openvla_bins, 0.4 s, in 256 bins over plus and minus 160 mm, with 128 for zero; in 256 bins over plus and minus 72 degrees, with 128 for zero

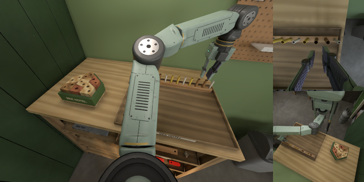R 362 -86 535, 0 72 70, 98 15 -16, 20. Base. Head 2 45. Camera 451, 0 -71 -70

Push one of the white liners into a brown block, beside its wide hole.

175 138 138 128 128 128 43 128 128 128 128 128
